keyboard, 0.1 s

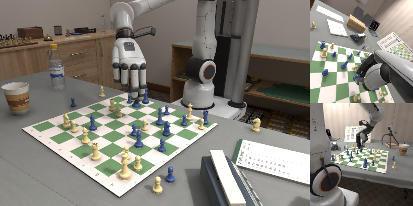R -62 308 824, -1 100 -1, 26 -1 -97, 8, tips 22 51 177, 34 81 178, 9 80 178, -14 58 83, -31 58 75. Base. Camera 415, 1 38 92, 100 -2 0

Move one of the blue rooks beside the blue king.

> d12 w21 x8 ring 0 1 -1
